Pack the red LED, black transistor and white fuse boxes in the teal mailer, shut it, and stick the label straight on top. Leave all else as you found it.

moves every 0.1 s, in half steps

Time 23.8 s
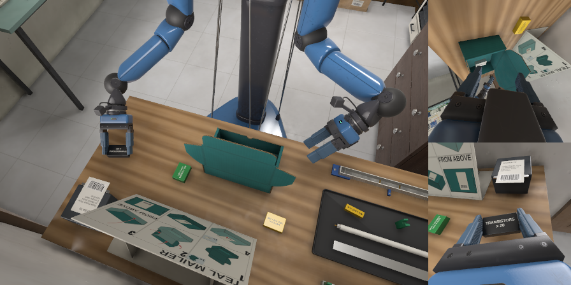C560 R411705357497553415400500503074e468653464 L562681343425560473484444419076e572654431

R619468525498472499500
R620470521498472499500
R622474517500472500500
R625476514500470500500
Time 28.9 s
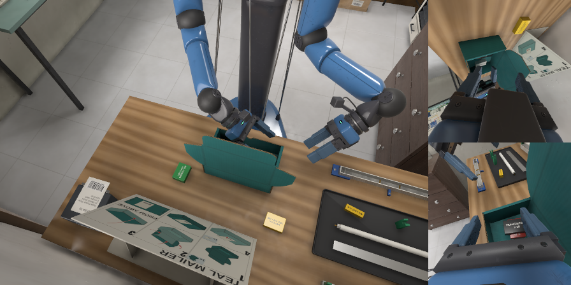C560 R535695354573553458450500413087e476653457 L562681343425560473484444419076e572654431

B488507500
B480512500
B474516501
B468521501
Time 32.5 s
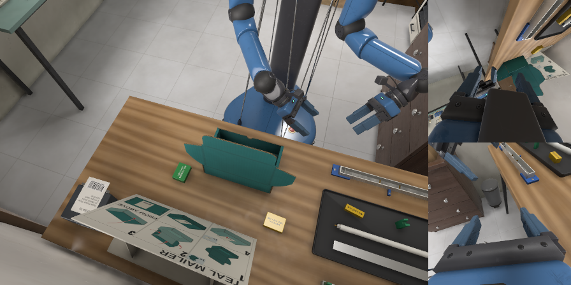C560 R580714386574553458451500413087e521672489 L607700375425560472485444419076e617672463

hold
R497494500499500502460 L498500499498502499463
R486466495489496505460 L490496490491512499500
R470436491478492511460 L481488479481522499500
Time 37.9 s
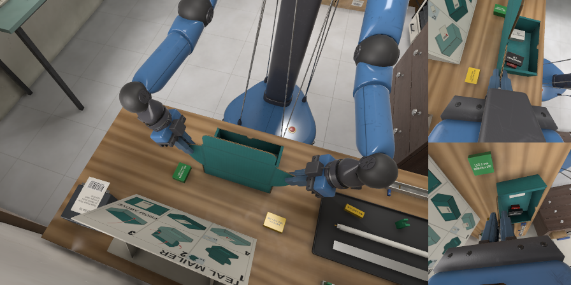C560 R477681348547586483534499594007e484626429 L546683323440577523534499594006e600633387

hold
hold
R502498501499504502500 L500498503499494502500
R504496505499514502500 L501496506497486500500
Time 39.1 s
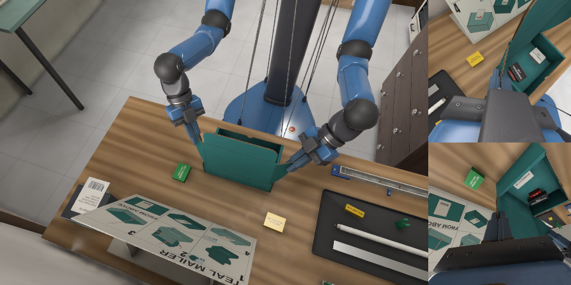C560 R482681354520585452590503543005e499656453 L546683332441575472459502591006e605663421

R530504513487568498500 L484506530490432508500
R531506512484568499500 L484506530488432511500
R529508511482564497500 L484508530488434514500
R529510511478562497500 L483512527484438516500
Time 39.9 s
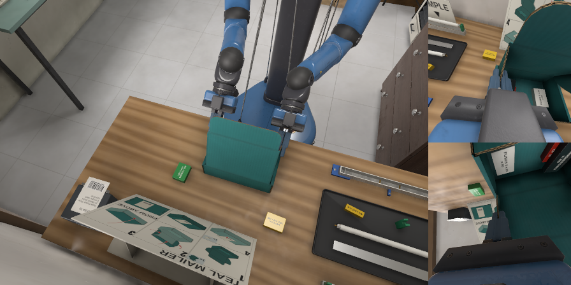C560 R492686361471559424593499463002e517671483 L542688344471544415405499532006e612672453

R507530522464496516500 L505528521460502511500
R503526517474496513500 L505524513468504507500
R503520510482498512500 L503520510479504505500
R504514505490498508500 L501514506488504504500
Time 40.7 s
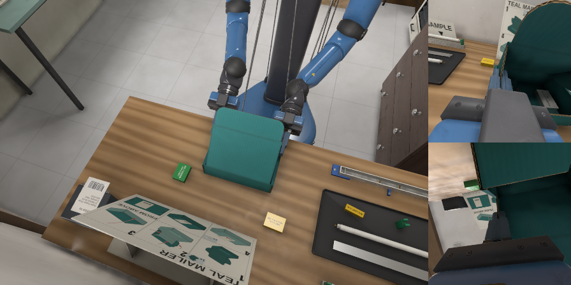C560 R494692366469533411594500467002e518672498 L543694348465517408406500535006e618672460

hold
hold
R500502500502502501540
R500502500502502501540
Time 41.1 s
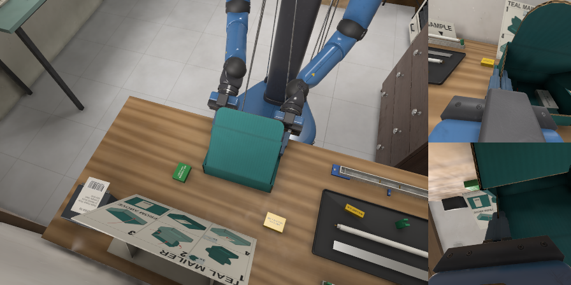C560 R494692366468533411594500467002e518672498 L543694348465517408406500535006e618672460

R500502500504500501540 L500500500
R500502500504500501540
R501500498502500501540
R501498498500500500533
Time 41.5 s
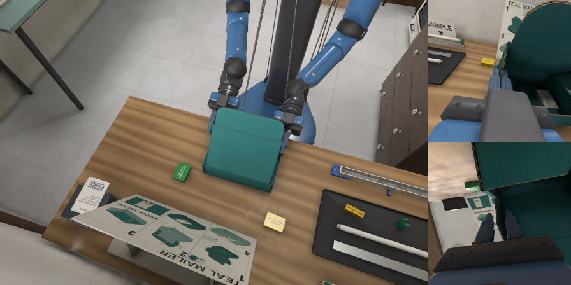C560 R494692366469534411594501467035e518672497 L543694348465517408406500535006e618672460

hold
hold
R506488512
R522470535
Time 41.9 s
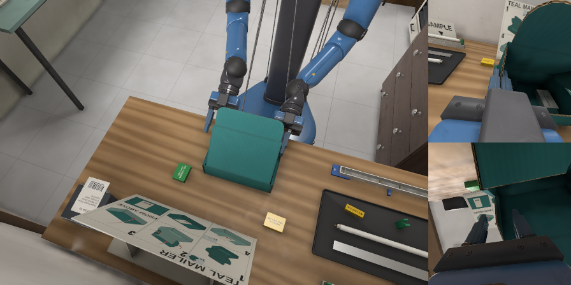C560 R494691367469534411594501467053e518672498 L543694348465517408406500535006e618672460

R536448547
R546424542
R553408530
R556404517
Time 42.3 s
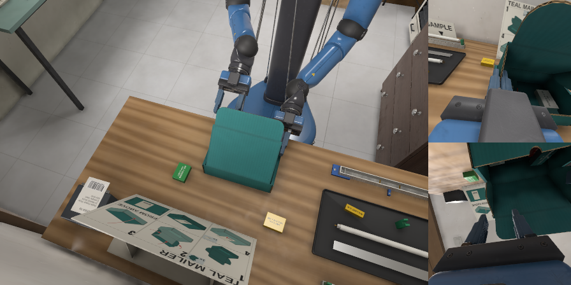C560 R504676376469534412594501467053e518672506 L543694348466517408406500535006e618672460

R558402511501496506500
R560400505504490512500
R557408499510478524500
R552424492517464539500
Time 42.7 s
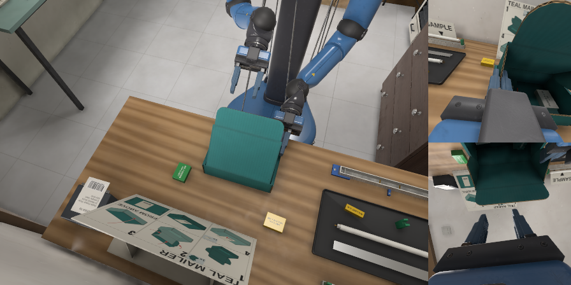C560 R517655378473535410596512475053e519672499 L543694348465517408406500535006e618672460

R545444485520456548500
R537460479520452551500
R530474472521448554500
R521486466521446557500
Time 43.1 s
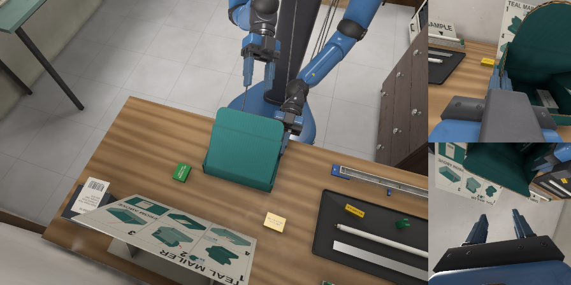C560 R525646374489541410589544509053e521671487 L543694348465517408406500535006e618672460

R516500460525444559500
R509516452525444562500
R499530443522442562500
R490546437524440563500
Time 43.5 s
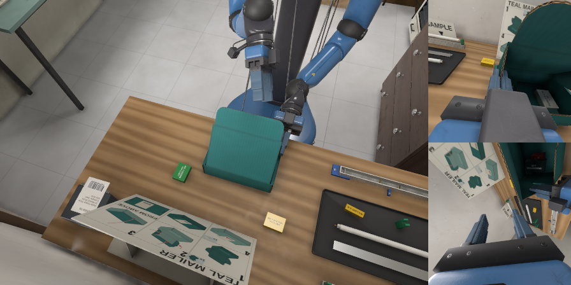C560 R528648362506558419541573555053e520667470 L543694348465517408406500535006e618672460

R485552438523446558500
R482548446519456545500
R488540475511470530500
R504530512501486513500
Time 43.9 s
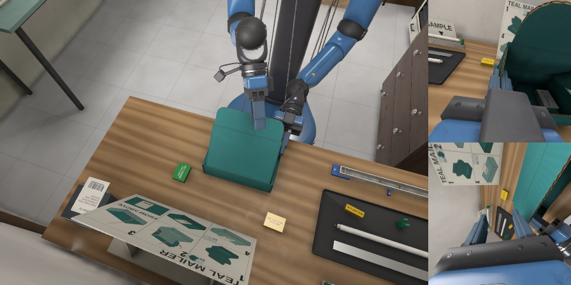C560 R525658351509571430496570571053e519662459 L543694348465517408406500535006e618672460

R510528534493498503500
R509530536486502500500
R508538530484500499500
R507546525485500497500
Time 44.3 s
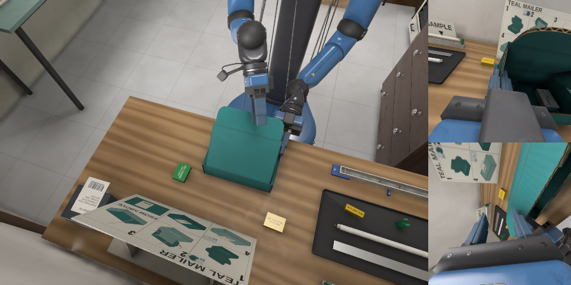C560 R527665358509565424492576564052e519667472 L543695348465517408406500535006e618672460

R503550517487502494500
R499550509492506490500
R494550501501510488500
R495548494508512486500
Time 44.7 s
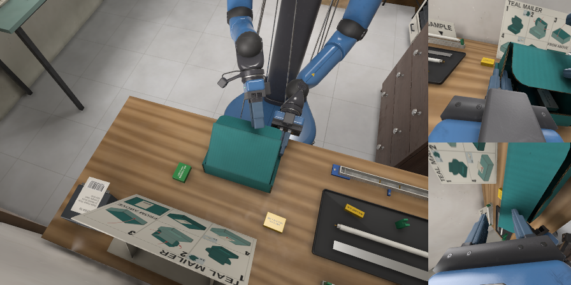C560 R526674360510559420499581559052e519670481 L543695348465517408406500535006e618672460

R499532492510512485500
R506500495511510488500
R516478494511508491500
R523470492510506492500
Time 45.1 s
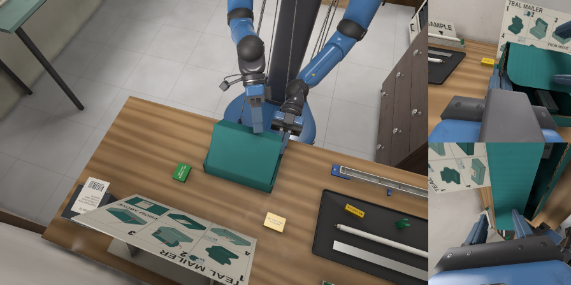C560 R528675359509564424510575565053e519669477 L543694348466518408406500535006e618672460

R526474491512506494500
R523480492511506495500
R516486494507504497500
hold
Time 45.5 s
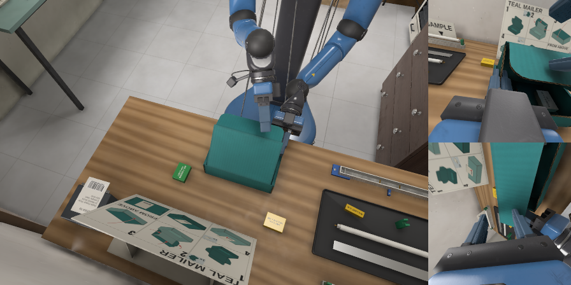C560 R532671357508570429515570570053e521667470 L543694348466517408406500535006e618672460

R501498498
hold
hold
L500502503500500500534
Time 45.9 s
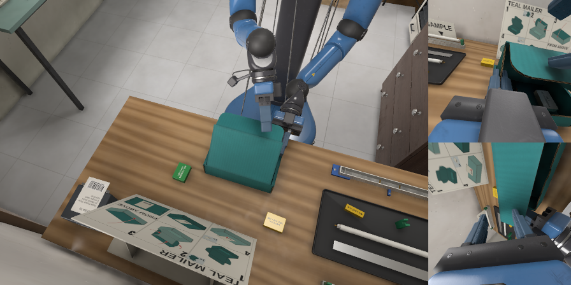C560 R533671357508570429515570570053e521667470 L543694348466517408406500535006e618672460

hold
hold
L500500500
R500500500
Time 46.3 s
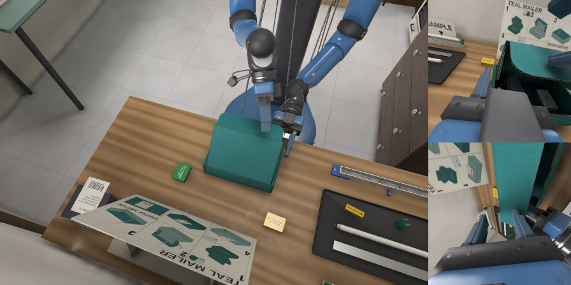C560 R533671357508570429516570570053e521667470 L543694348466517408406500535040e618672460

hold
L505498511
L511494532
L516490548
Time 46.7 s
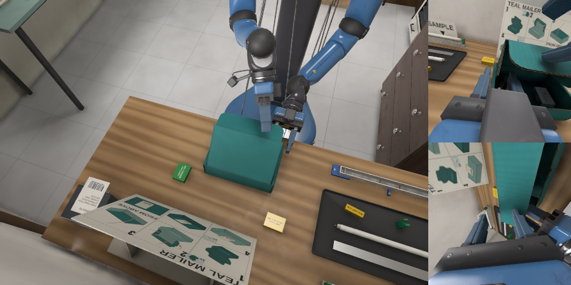C560 R532671357508570429516570570053e521667470 L544694351466518408406500535040e620672462

L519488550
L529492535501500498500
L549496507505504496500
L554502489511506495500
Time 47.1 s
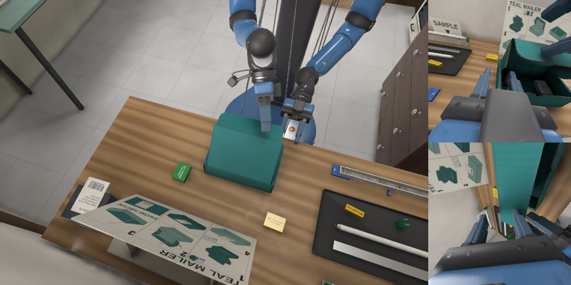C560 R533671357508570429515570570053e521667470 L553692358464521409407501537040e627671470

L546506483511508495500
L537510482512508494500
L526510477515508493500
L500512461519512491500
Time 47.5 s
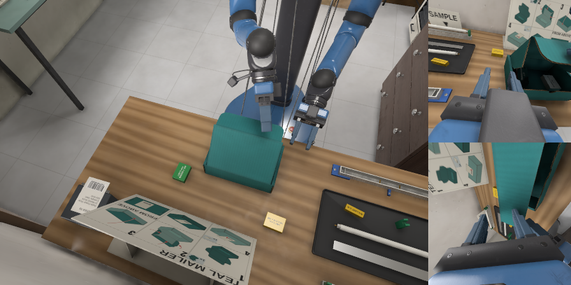C560 R533671357508570429515570570053e521667470 L560694354460531413409501542040e626671472

L481512447520514489500
L473514437524516487500
L469516429528520485500
L467516450521516491500
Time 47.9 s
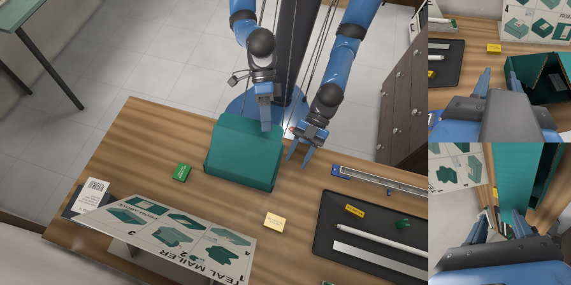C560 R533671357508570429516570570053e521667470 L555697340454549426415501553040e616672456

L468518487510506497500
L475524507
L490528508
L500522503
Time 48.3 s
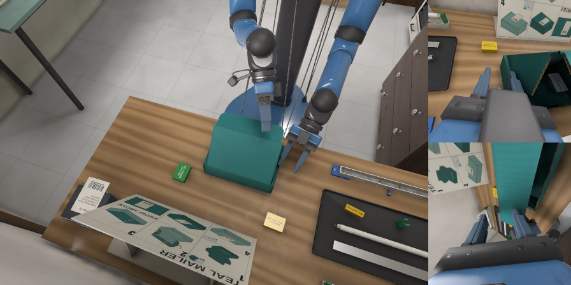C560 R533671357508570429515570570053e521667470 L550701339452552429417500556039e614672452

hold
hold
hold
hold
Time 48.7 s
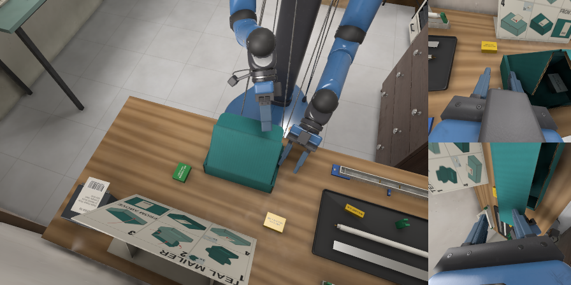C560 R533671358508570429515570570053e521667470 L550702339452551429417499556039e614672452

R501506488508504496500
R502510480516508494500
R504512476519510494500
R504516476519508494500
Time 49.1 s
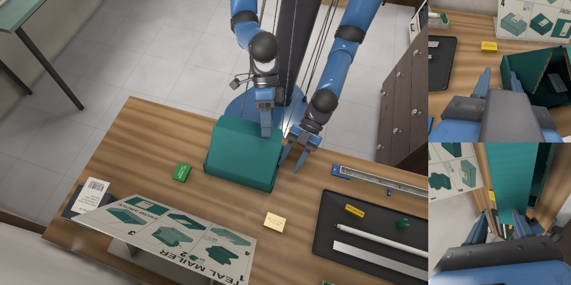C560 R533673354507577437522560576053e522664463 L550702339452551429417499555039e614672452

R503522482518504495500
R501526491516502499500
R502528494510498502500
R501526491507494505500
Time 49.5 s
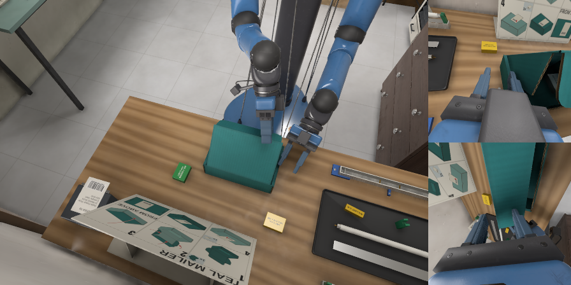C560 R533677353507583445522552582053e522661458 L550702339452551429417499555039e614672452

R501518491
hold
hold
hold
